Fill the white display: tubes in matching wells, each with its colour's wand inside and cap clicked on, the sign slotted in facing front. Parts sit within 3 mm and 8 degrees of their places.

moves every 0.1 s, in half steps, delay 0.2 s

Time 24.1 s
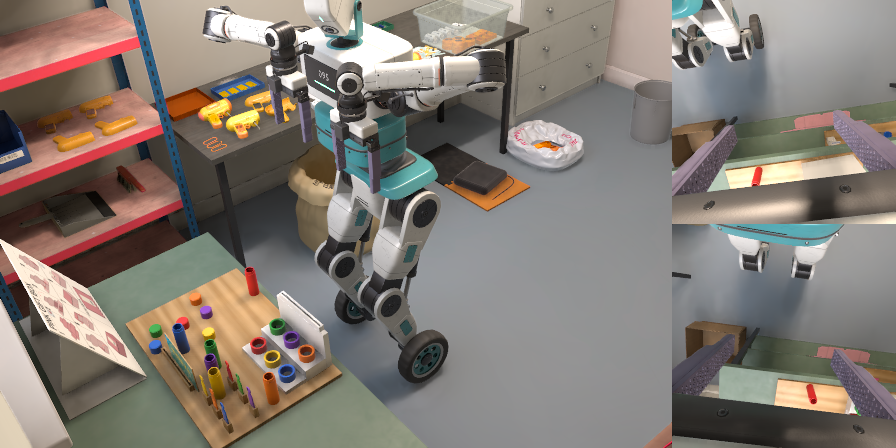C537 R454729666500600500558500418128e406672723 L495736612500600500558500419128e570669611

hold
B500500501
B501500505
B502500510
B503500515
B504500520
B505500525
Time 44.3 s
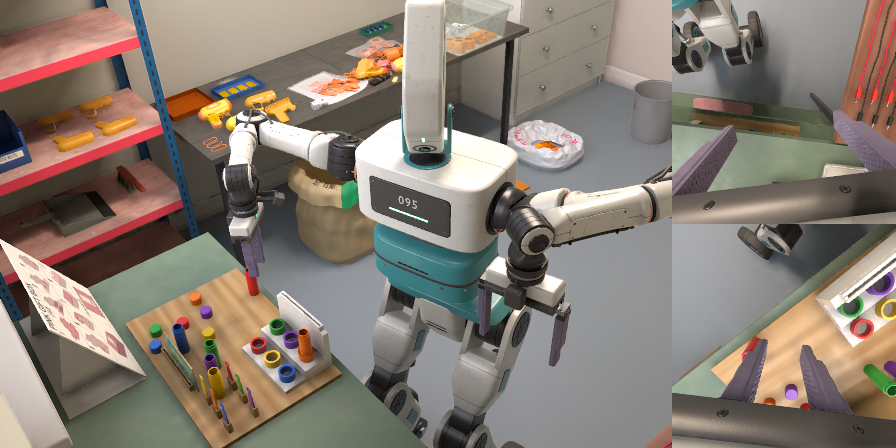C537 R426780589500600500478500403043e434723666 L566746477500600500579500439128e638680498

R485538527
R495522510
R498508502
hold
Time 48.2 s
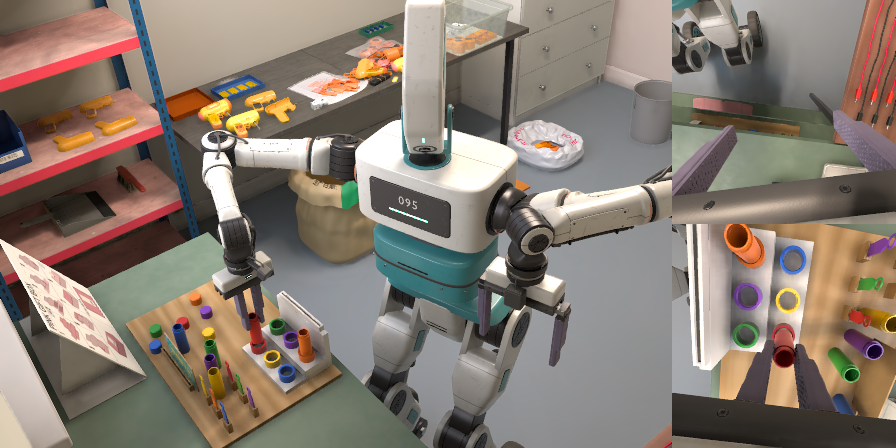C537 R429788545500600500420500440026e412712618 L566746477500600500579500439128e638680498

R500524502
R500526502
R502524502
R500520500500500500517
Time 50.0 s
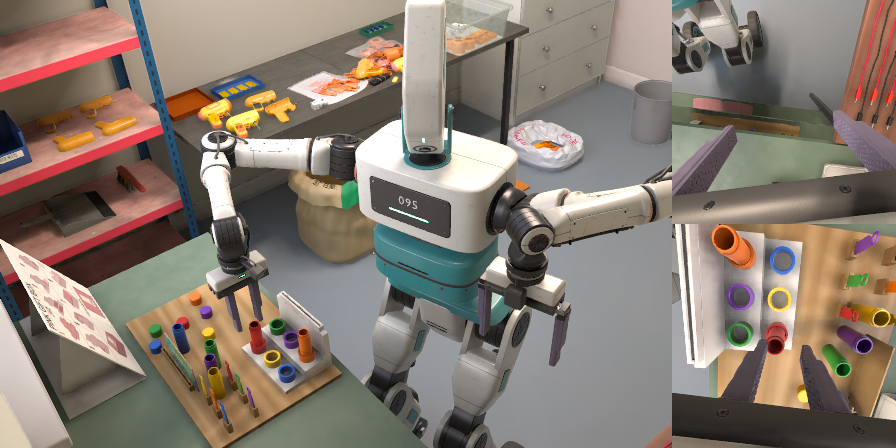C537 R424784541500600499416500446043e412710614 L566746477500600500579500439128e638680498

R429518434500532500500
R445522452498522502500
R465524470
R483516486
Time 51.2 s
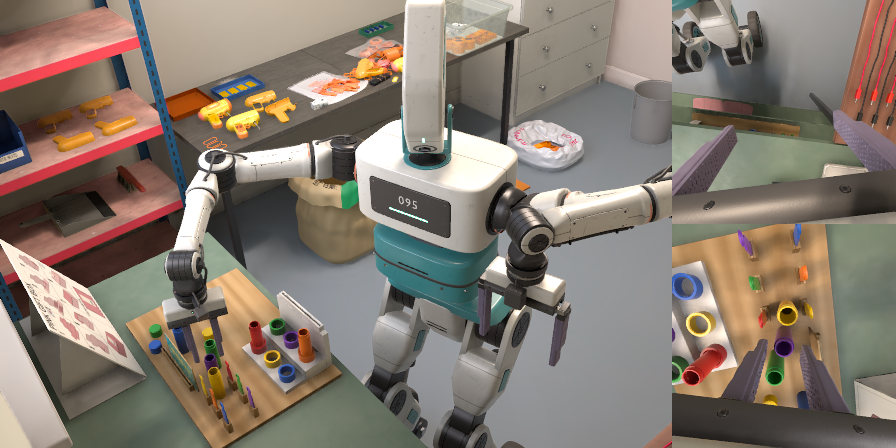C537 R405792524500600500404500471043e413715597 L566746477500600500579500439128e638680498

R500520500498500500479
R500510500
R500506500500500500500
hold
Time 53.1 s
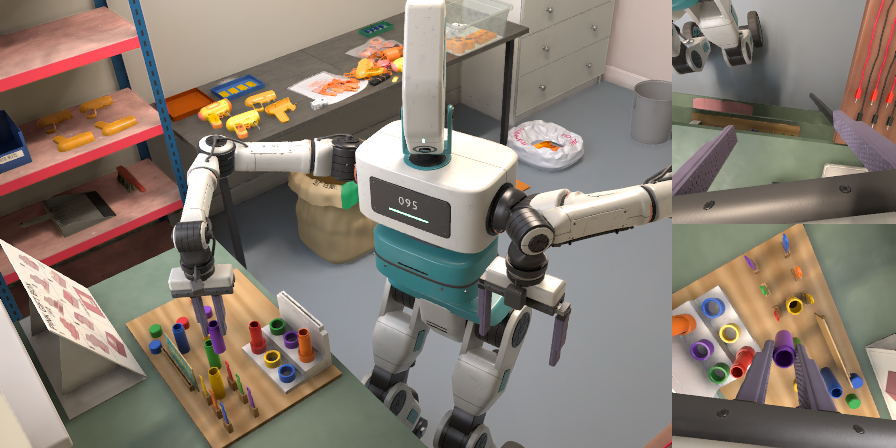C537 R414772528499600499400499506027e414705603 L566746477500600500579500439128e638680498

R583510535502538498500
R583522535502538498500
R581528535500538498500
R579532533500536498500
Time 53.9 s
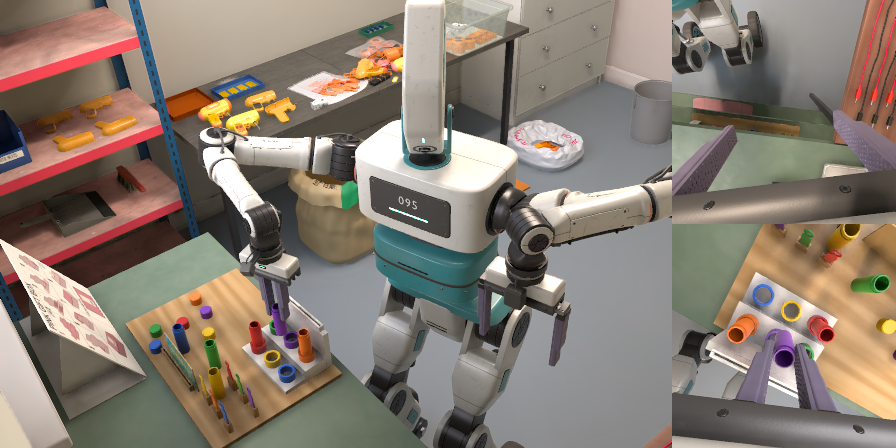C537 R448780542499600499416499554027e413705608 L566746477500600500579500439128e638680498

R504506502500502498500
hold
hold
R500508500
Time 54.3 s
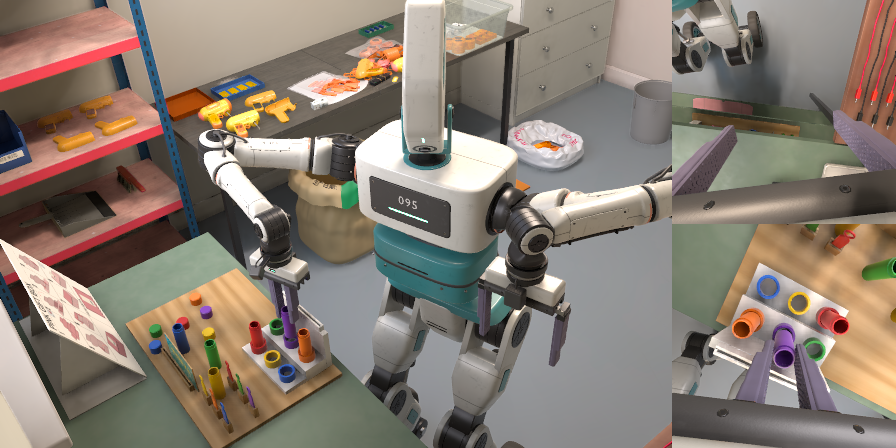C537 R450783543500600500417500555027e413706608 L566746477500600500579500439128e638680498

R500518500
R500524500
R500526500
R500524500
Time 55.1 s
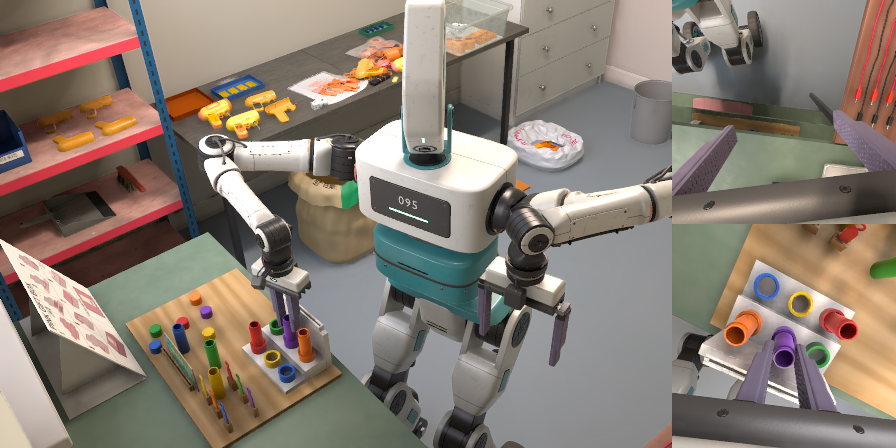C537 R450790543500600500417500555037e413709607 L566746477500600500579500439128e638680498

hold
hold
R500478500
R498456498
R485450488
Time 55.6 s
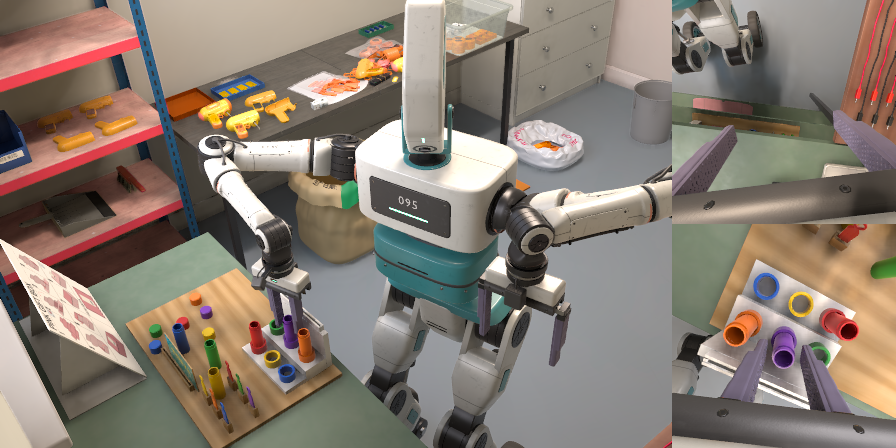C537 R450790543500600500417500555044e413708607 L566746477500600500579500439128e638680498

R468456476500502500500
R446472462500504500500e503486488
R425490448500504500500e502494480
R416504441500504500500e503500468
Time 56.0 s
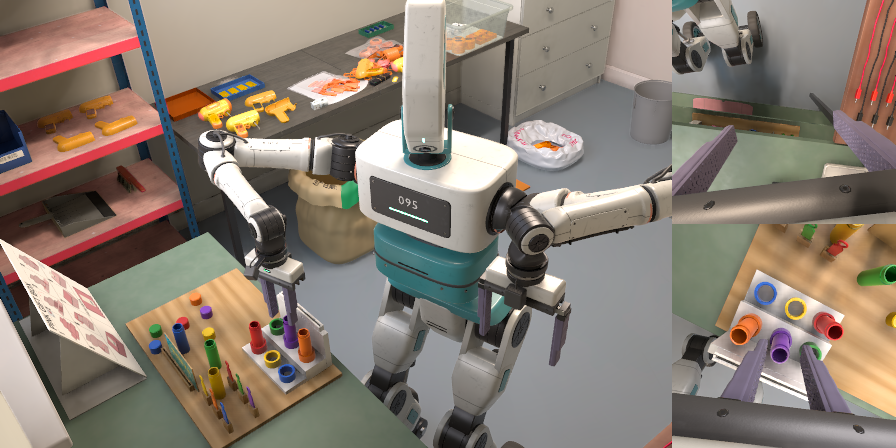C537 R445779539500600500417500556044e413705607 L566746477500600500579500439128e638680498

R416512441500506500500
R416516441500506502500
R416520441500506502500
R420524443
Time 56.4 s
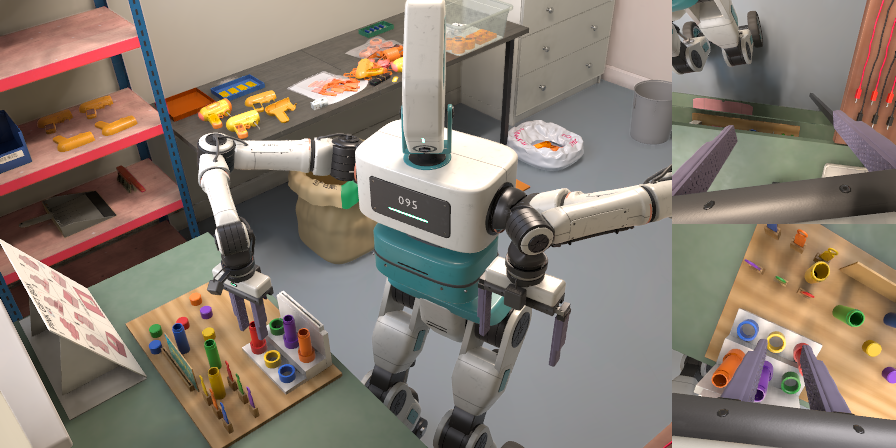C537 R427780527501600500419501559044e414706599 L566746477500600500579500439128e638680498

R429528448498504502500
R450530462
R470528477
R485518490
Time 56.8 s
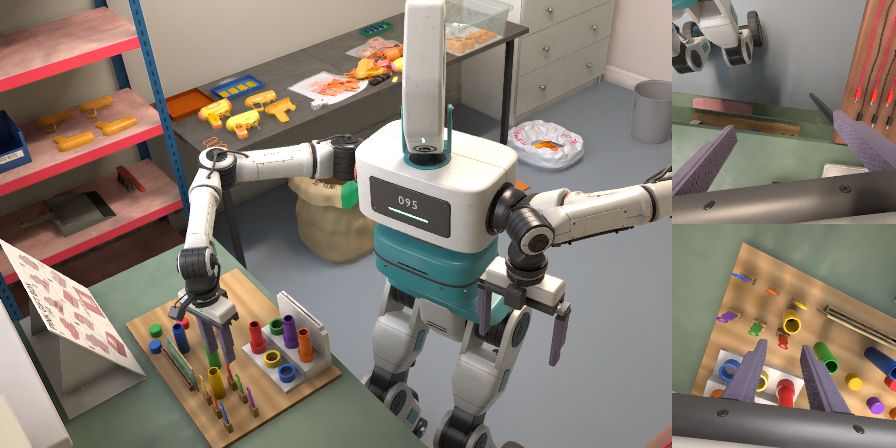C537 R411786515501600500421501562044e416710589 L566746477500600500579500439128e638680498

R496508498
hold
R500500500
R500502500
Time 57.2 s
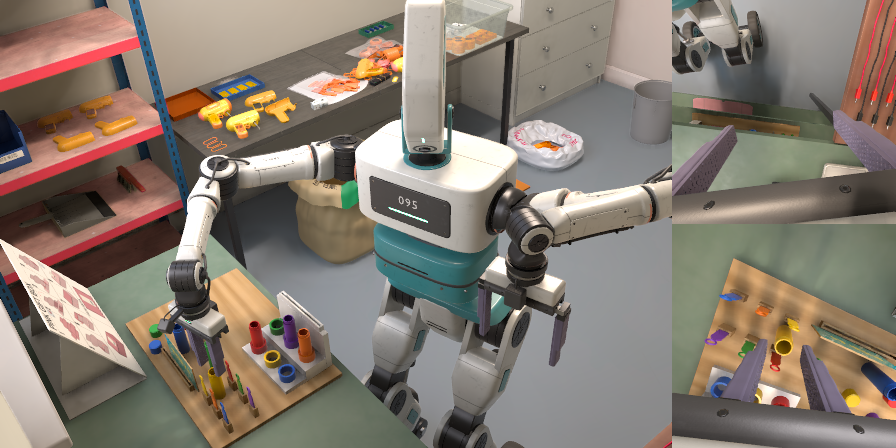C537 R408789513500600500421500562044e416712587 L566746477500600500579500439128e638680498

R500512500
R500526500
R500534500
R502536500
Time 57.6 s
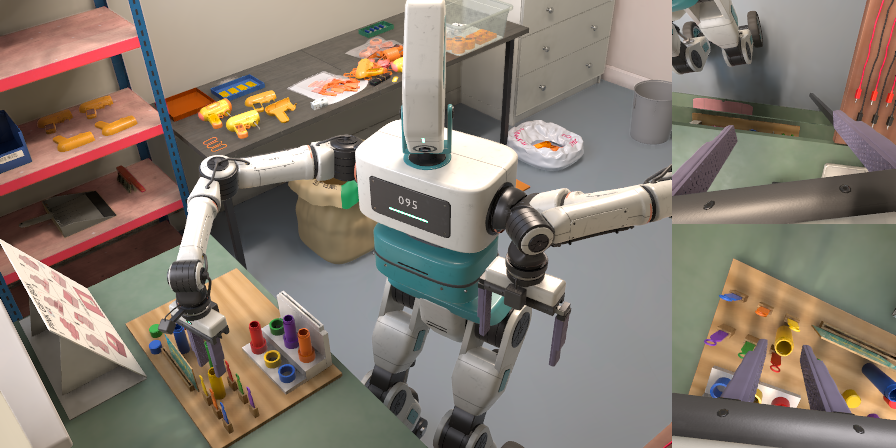C537 R408791513500600500421500562044e416713587 L566746477500600500579500439128e638680498

R500528500
R500518500502500502479
R500510500
R500506500500500500500
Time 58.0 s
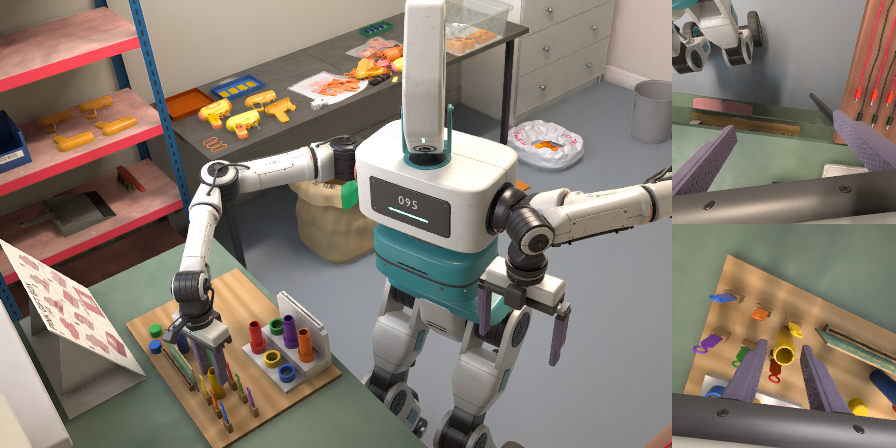C537 R408797513500600500421500562044e416716586 L566746477500600500579500439128e638680498

hold
hold
hold
R500502500500500500495
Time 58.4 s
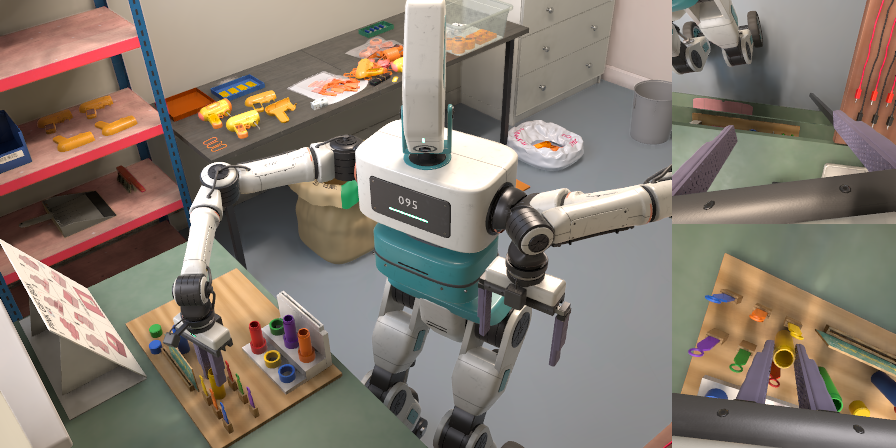C537 R408798513500600500421500562026e416716586 L566746477500600500579500439128e638680498

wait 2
R500478500
R500450500
R502418500
R506402503e503452508
R519406512
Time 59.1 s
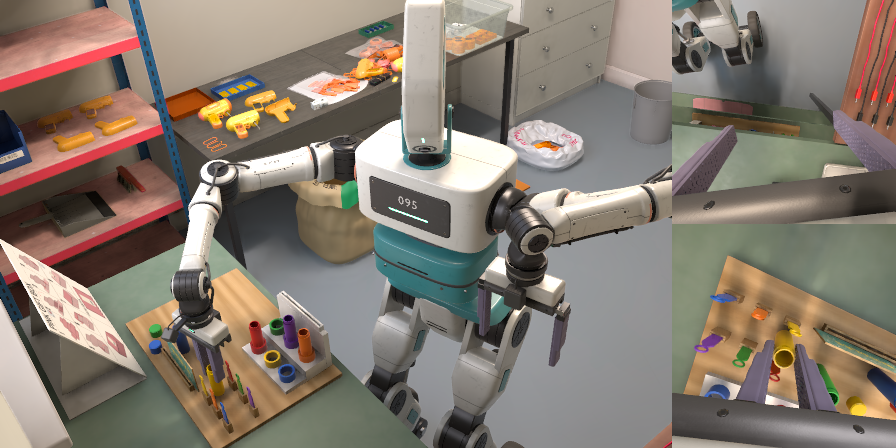C537 R408791513500600500421500562026e416712588 L566746477500600500579500439128e638680498

R535424526
R556458540
R573488550
R583514555
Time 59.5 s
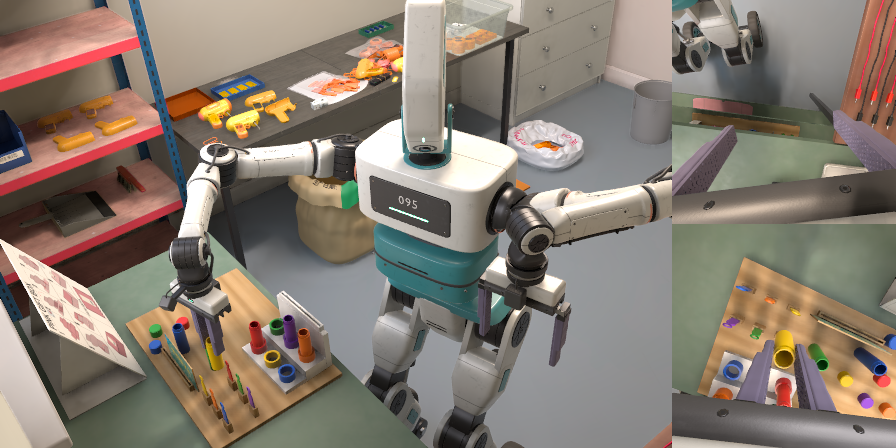C537 R414773517499600500421500562026e416704594 L566746477500600500579500439128e638680498

R583534555
R573552550e493512529
R558562540e494516521
R538558524e495520510
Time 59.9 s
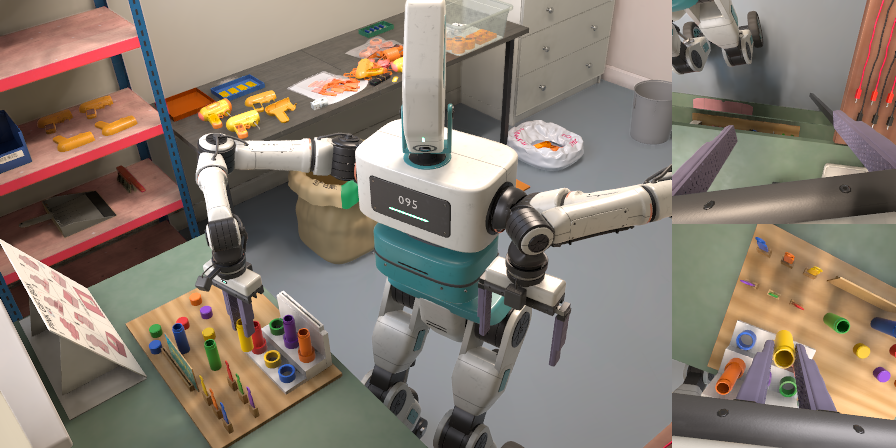C537 R431777529499600500421499562026e414705602 L566746477500600500579500439128e638680498

R517546510e496518504
R506526503e498508500
hold
hold
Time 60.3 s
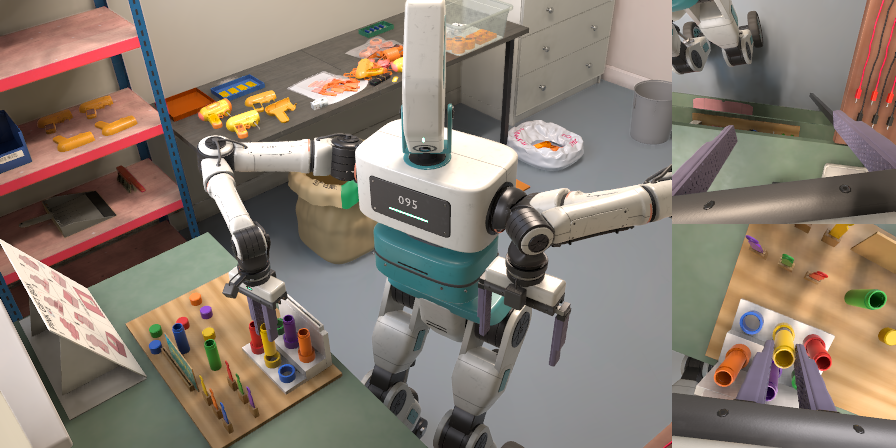C537 R438788533500600500422500562026e413708603 L566746477500600500579500439128e638680498

hold
R498506500
R498516500
R500524500
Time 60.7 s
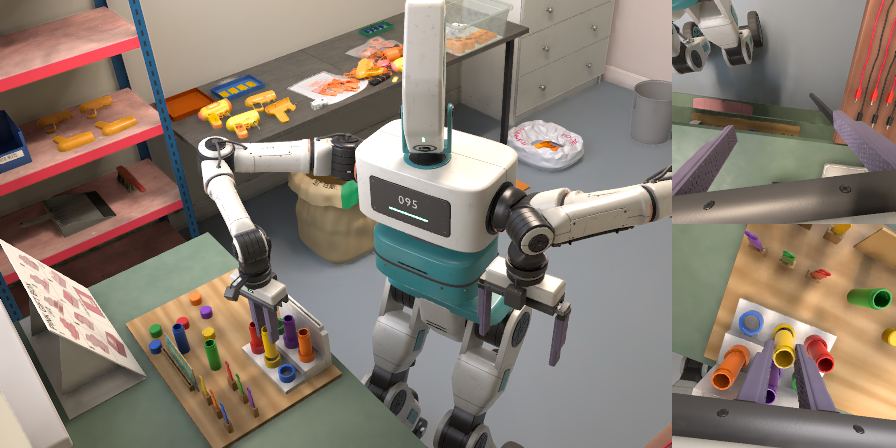C537 R438789534500600500421500562026e413708603 L566746477500600500579500439128e638680498

R500526500
R500522500
R500518500500500498517
R500512500
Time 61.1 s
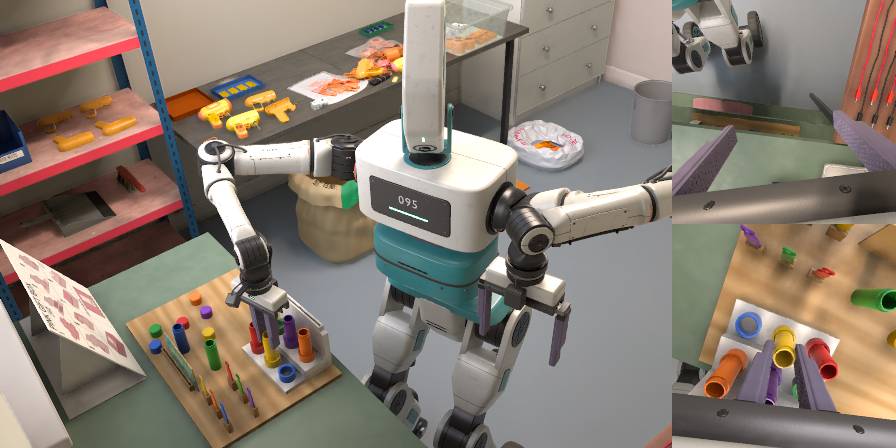C537 R438794533500600500421500562026e413710602 L566746477500600500579500439128e638680498

hold
hold
hold
hold
hold
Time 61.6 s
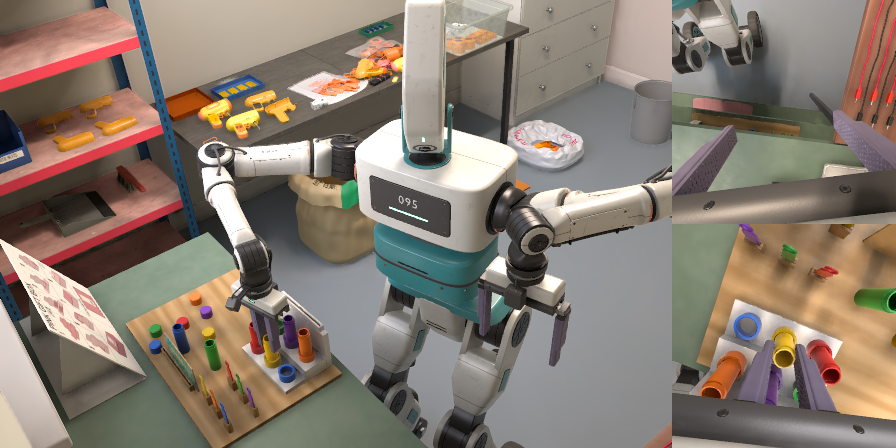C537 R438795533500600500421500562026e413711602 L566746477500600500579500439128e638680498

hold
hold
hold
R500480500
R498460500
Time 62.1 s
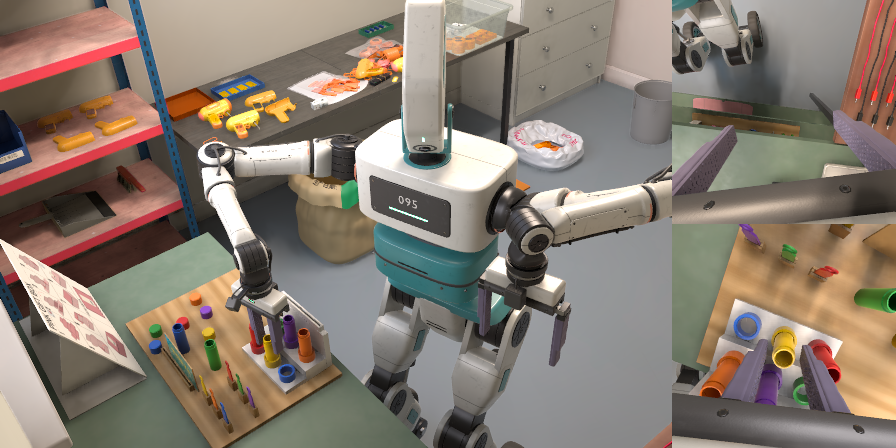C537 R438795533500600500421500562043e413711602 L566746477500600500579500439128e638680498

R488450499
R474452501
R445466502
R421482504
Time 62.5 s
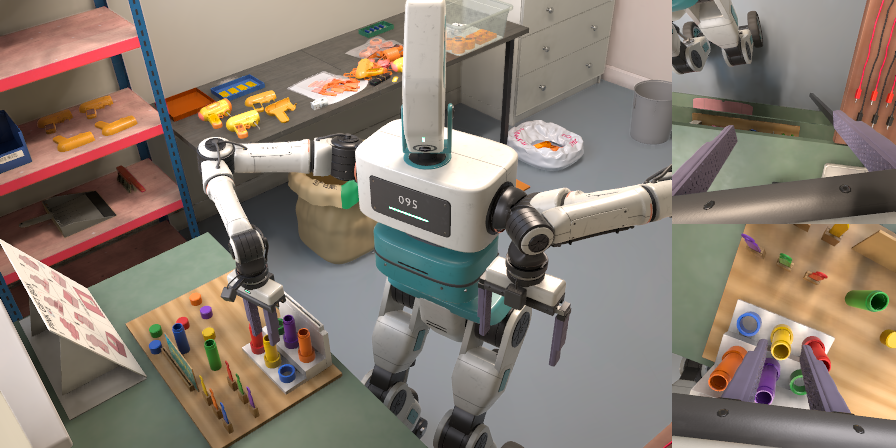C537 R435786533500600500421500562043e413708605 L566746477500600500579500439128e638680498

R409496504
R407508504e499506514
R411514505500500502500e499506510
R419516503e499506506
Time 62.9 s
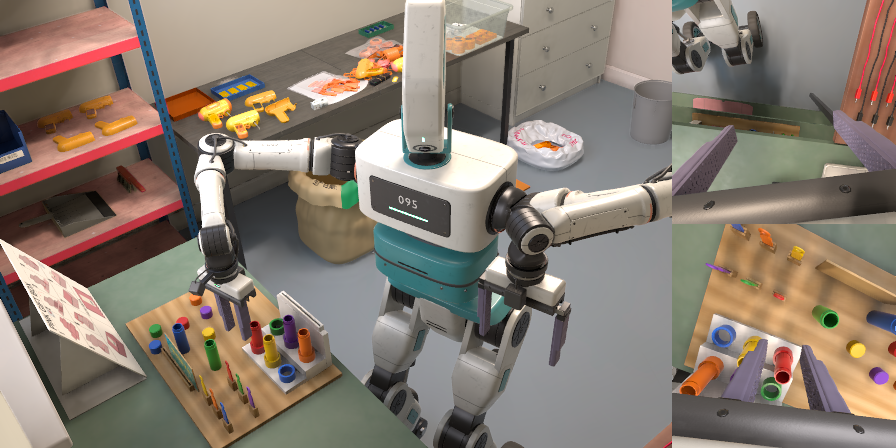C537 R417784534501600500421501562043e413709609 L566746477500600500579500439128e638680498

R441520504
R466520502
R484512500
hold
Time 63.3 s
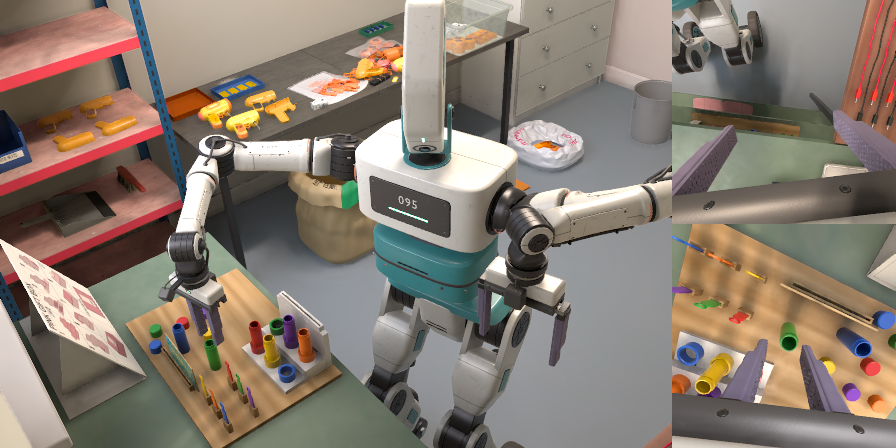C537 R403788535501600500421500562043e412711609 L566746477500600500579500439128e638680498

hold
hold
hold
R502514500
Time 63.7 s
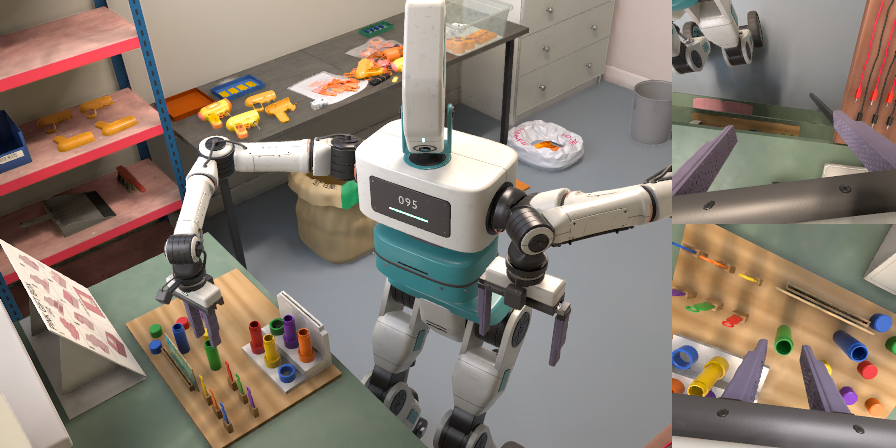C537 R403789535500600500421500562043e412711609 L566746477500600500579500439128e638680498

R502528500
R500536500
R500534500
R500526500
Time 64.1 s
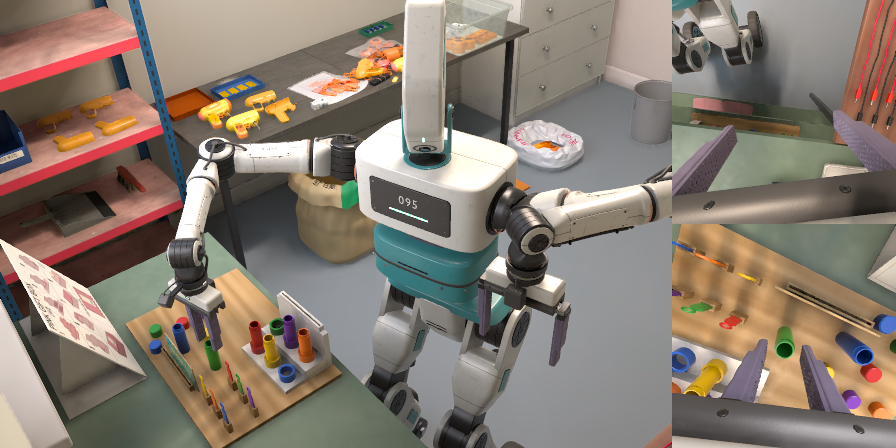C537 R403793535500600500421500562043e412713608 L566746477500600500579500439128e638680498

R500520502498502500479
R500512500
R500506500500500500500
hold
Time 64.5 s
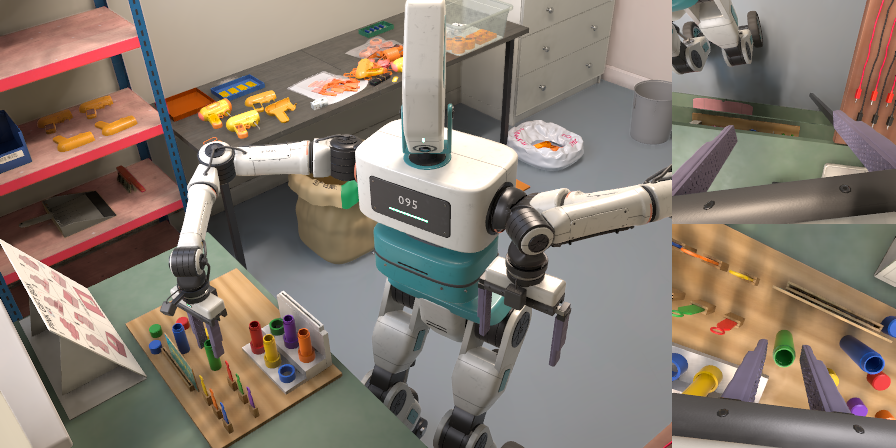C537 R403798535500600499422501563043e412715608 L566746477500600500579500439128e638680498

hold
hold
R500500500500500500494
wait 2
R502476502
R506448503
R515420506
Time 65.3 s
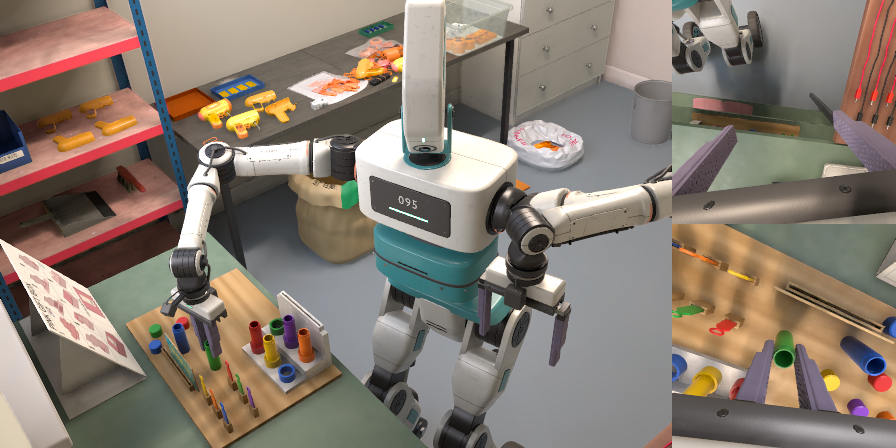C537 R403798535500600500422500562027e412714609 L566746477500600500579500439128e638680498

R527406515
R546410525e505464529
R565424533e507466533
R580444541502500500500
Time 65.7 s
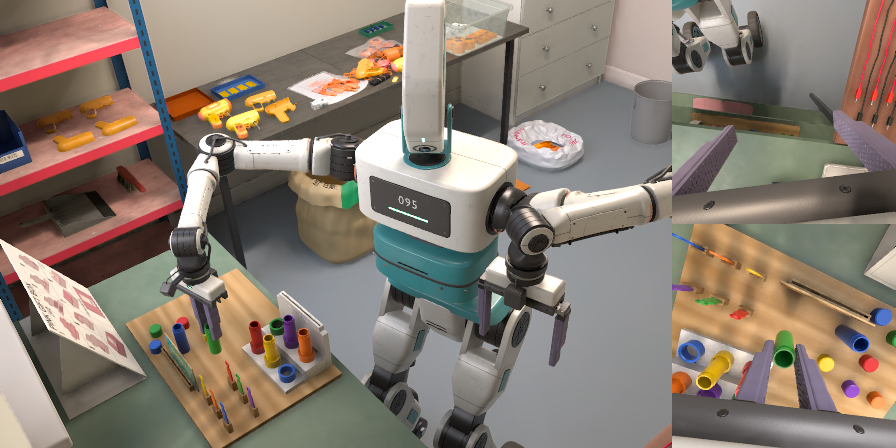C537 R407780537500600499422500562027e413707614 L566746477500600500579500439128e638680498

R590464546
R593486548
R591508548
R576536538
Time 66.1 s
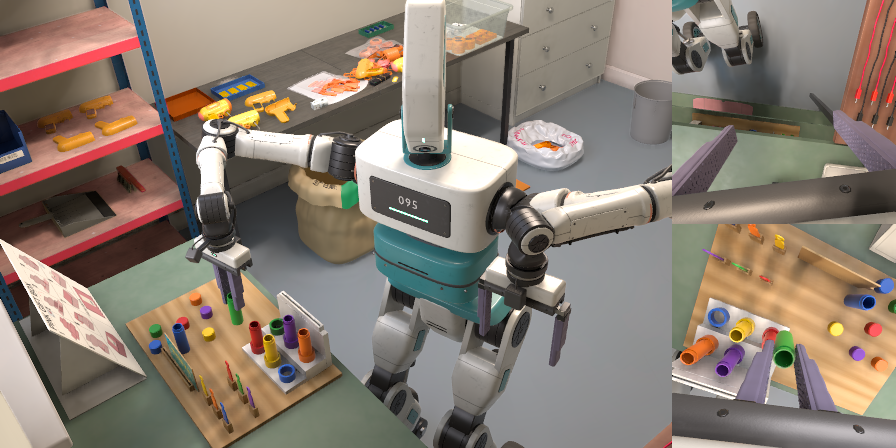C537 R425769546499600499422499562027e414704622 L566746477500600500579500439128e638680498

R555558528
R531560515
R513548505
R504528500
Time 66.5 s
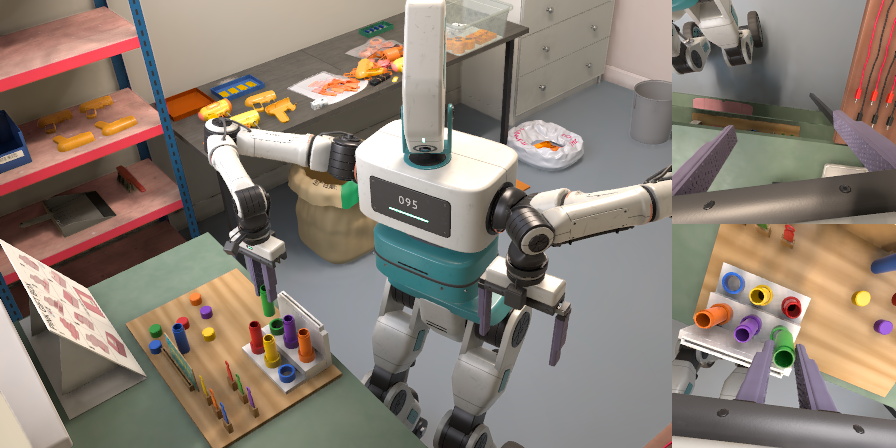C537 R440778554499600500422499562027e414708624 L566746477500600500579500439128e638680498

hold
R500500500
hold
R500500500e502490500
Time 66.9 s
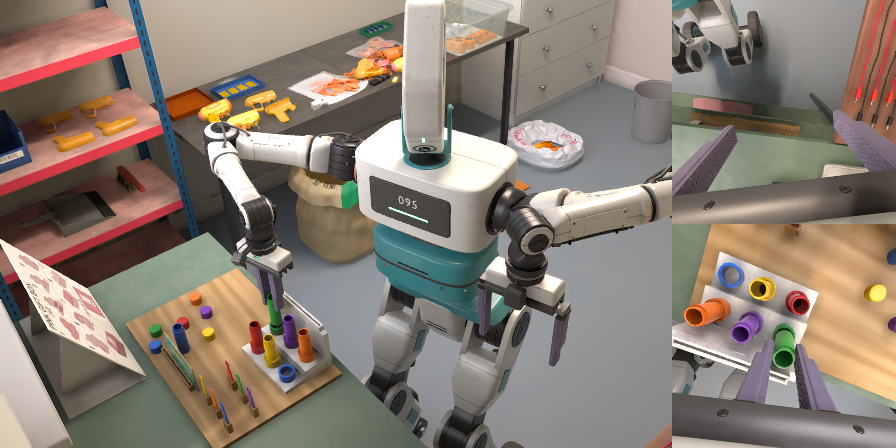C537 R440783554500600500422500562027e413709624 L566746477500600500579500439128e638680498

R500508500e500496500
R500516500e498504502
R500524502
R500526500
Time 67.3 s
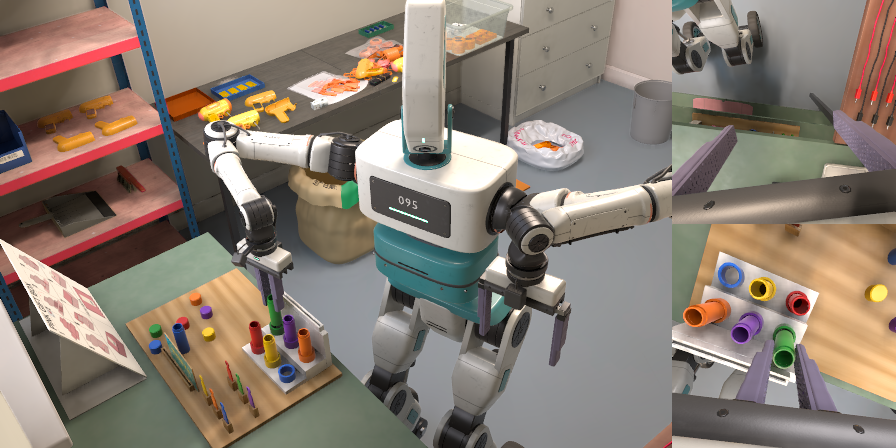C537 R440784554500600500422500562027e413709624 L566746477500600500579500439128e638680498

R500524500
R500518500500500500517
R500510500
hold
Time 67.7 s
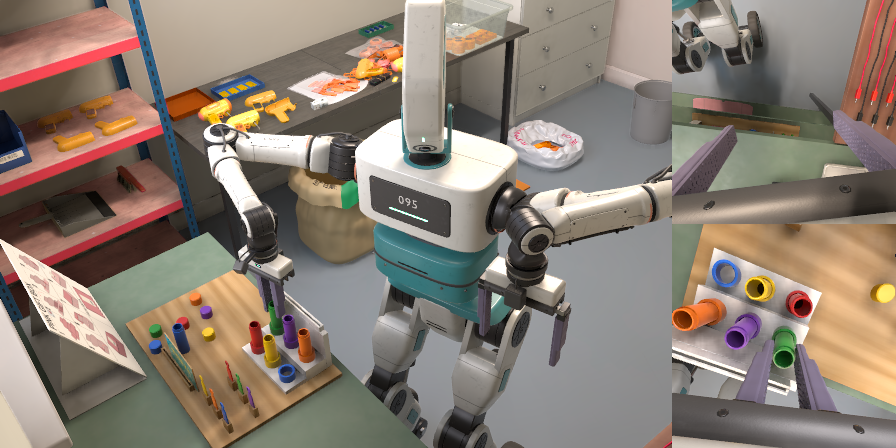C537 R440789554500600500422500562027e413711624 L566746477500600500579500439128e638680498

hold
hold
hold
hold
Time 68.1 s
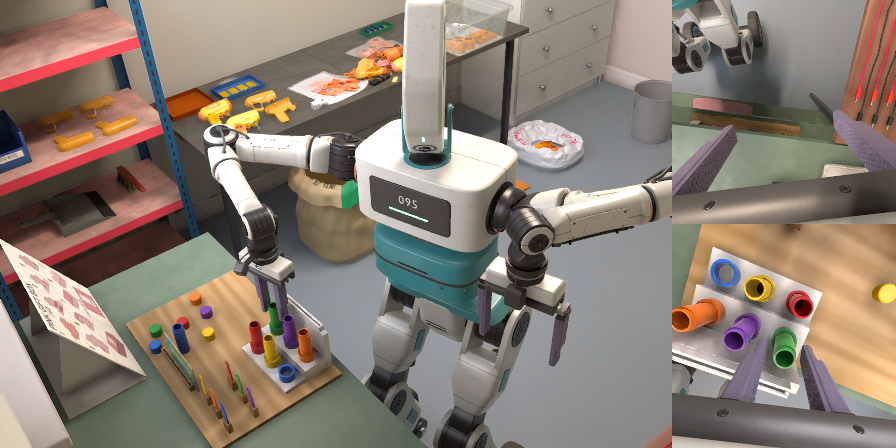C537 R440790554500600500422500562044e413711624 L566746477500600500579500439128e638680498

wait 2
R500480500
R498458500
R486446499
R468450499500496500500
R440466496500490500500
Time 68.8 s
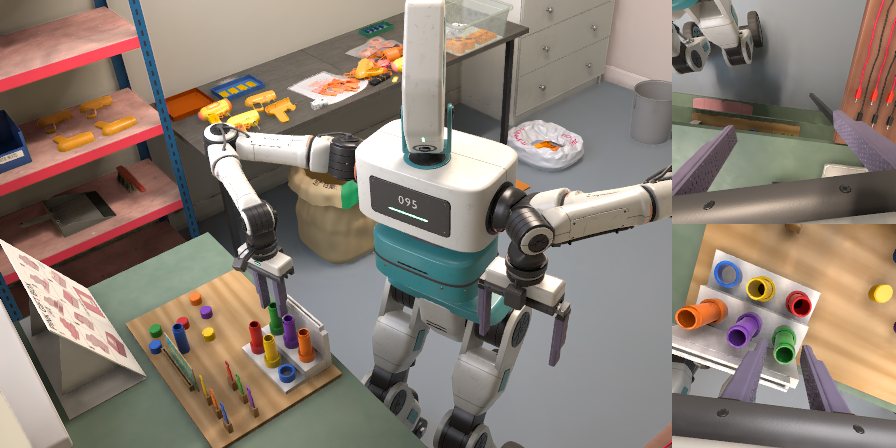C537 R440784554500600500422500562044e414709625 L566746477500600500579500439128e638680498

R416484495500486500500
R404500494500484500500
R402512493500482500500
R402518493500480500500e499504494
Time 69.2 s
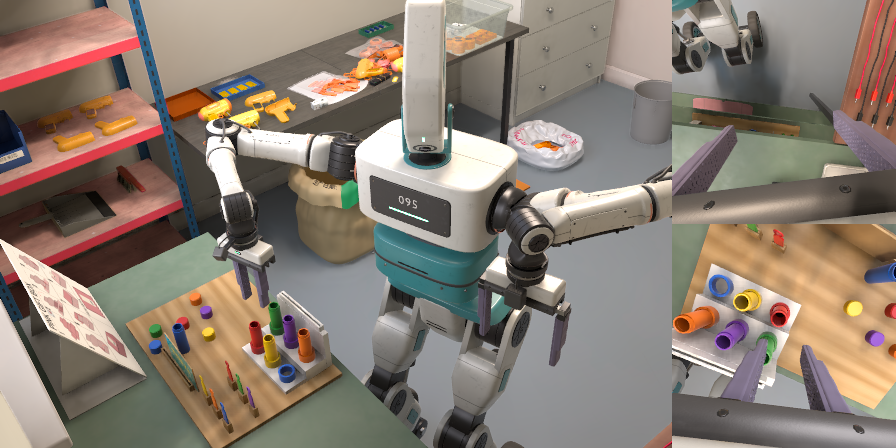C537 R425778553500600499417500556044e414710628 L566746477500600500579500439128e638680498

R402522493500480502500e498500486
R400524493500482502500
R402526493500482502500
R408526494500482502500
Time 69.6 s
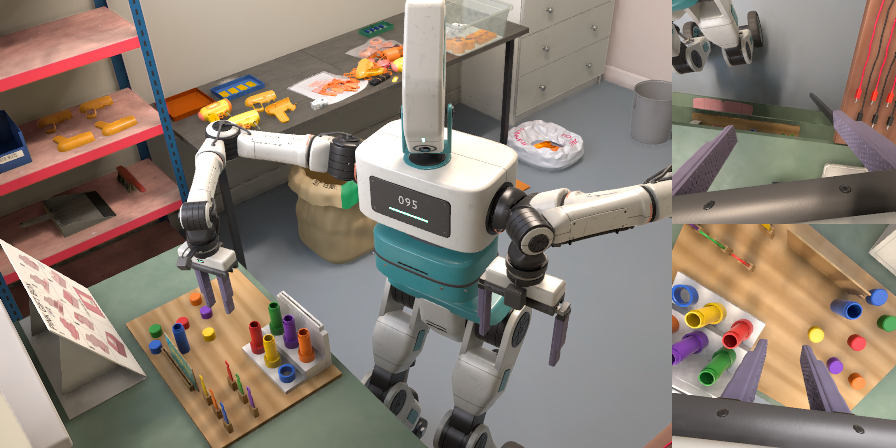C537 R404782552501600500410501543044e414710626 L566746477500600500579500439128e638680498

R416524493500486502500
R436520493500492502500
R458516496
R480510498
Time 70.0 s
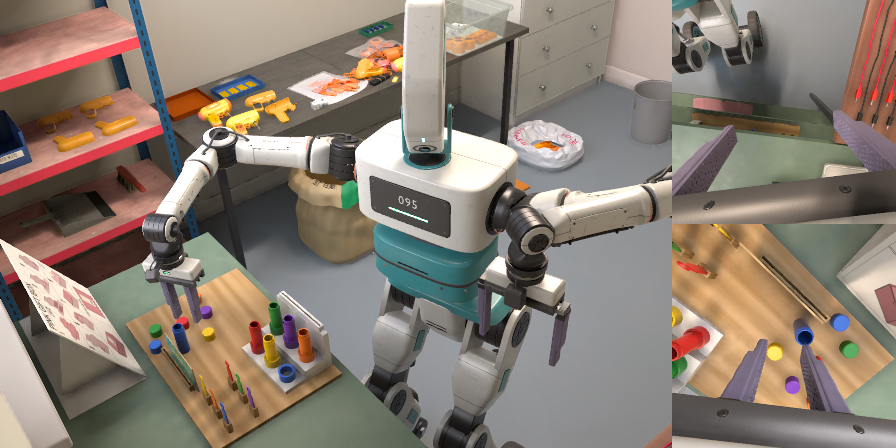C537 R385787551501600500406501533044e412712619 L566746477500600500579500439128e638680498

hold
R500500498500498502500
hold
hold
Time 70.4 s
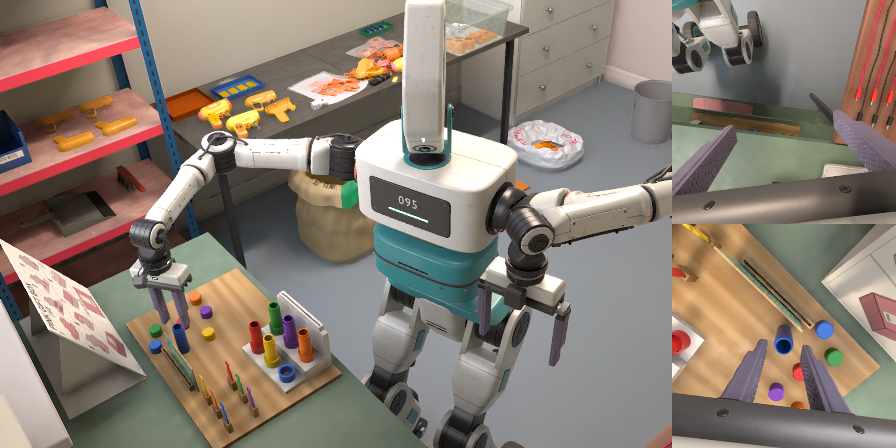C537 R381789551500600500405500532044e412713618 L566746477500600500579500439128e638680498

R500514500
R500526498
R500534500
R500534500
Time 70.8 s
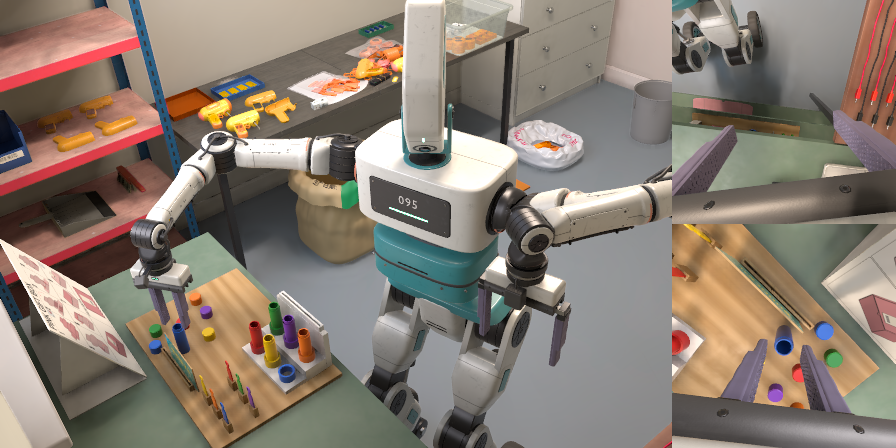C537 R381791550500600500405500532044e412714618 L566746477500600500579500439128e638680498

R500530500
R500520500500500500479
R500510500
R500506500
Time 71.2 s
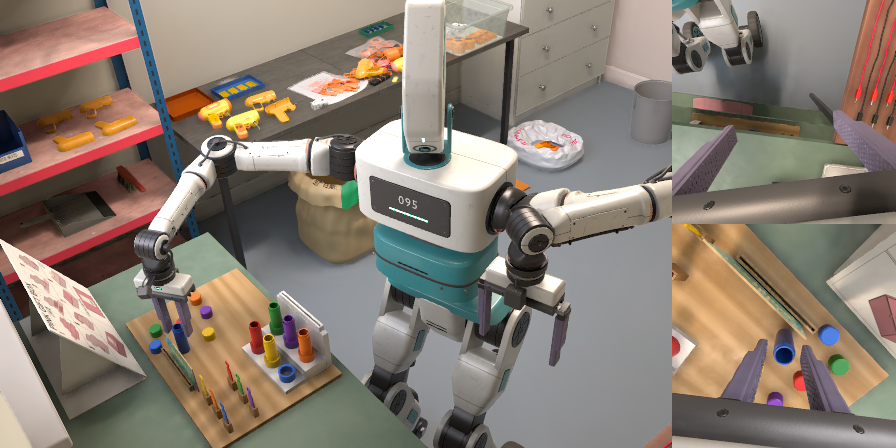C537 R381797550500600500405500532044e412716617 L566746477500600500579500439128e638680498

hold
hold
hold
hold
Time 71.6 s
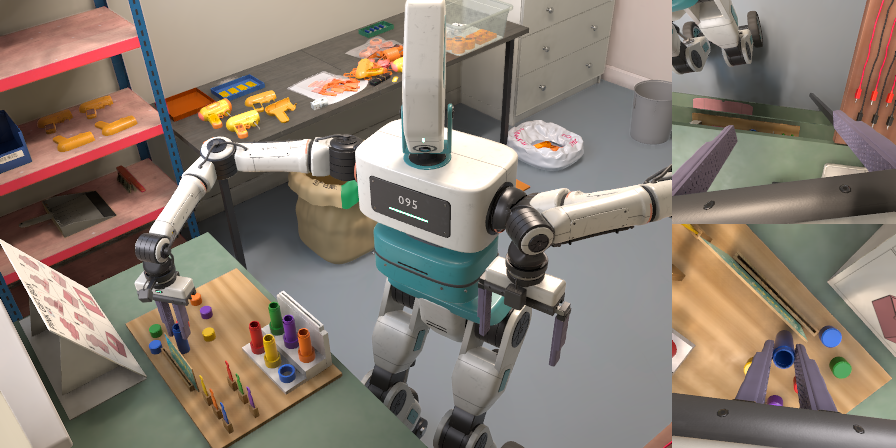C537 R381798550500600500405500532027e412716617 L566746477500600500579500439128e638680498

R500500500500500500494
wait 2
R511480495
R528460487500498500500
R555446476500492500500e502472500
R576444468500486500500
R586444463500484500500
